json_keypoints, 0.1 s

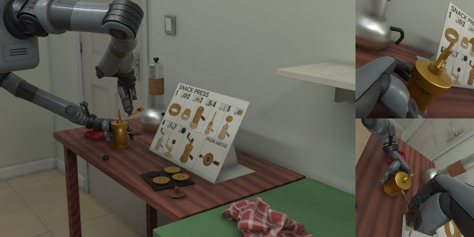R 437 -196 192, 8 -18 -98, 63 77 -9, 11, tips 17 31 123, 24 58 125, 6 59 125, -14 43 57. L 488 -83 42, -13 -87 -48, -99 15 0, 90, tips 17 7 123, 28 -100 125, 6 -100 125, -13 -40 67. Base. Camera -668 -1480 616, 70 66 -27, 68 -73 0
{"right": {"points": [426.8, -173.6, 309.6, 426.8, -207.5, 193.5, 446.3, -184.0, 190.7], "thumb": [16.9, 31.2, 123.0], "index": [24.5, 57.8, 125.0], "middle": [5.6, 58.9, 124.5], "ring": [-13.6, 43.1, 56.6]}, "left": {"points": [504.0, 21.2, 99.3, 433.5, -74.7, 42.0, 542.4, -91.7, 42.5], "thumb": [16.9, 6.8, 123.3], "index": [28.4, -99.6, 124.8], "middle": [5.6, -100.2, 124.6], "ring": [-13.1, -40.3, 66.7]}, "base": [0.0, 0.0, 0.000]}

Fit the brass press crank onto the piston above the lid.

{"right": {"points": [426.7, -168.6, 312.5, 429.6, -198.5, 195.9, 442.6, -183.3, 194.0], "thumb": [18.0, 42.1, 120.8], "index": [24.5, 51.1, 122.8], "middle": [5.6, 53.1, 121.6], "ring": [-13.4, 42.4, 56.3]}, "left": {"points": [503.9, 21.0, 99.6, 433.5, -74.8, 42.2, 542.1, -91.8, 42.8], "thumb": [16.8, 7.1, 123.1], "index": [28.6, -99.6, 124.8], "middle": [5.6, -100.7, 124.6], "ring": [-13.1, -40.3, 66.8]}}
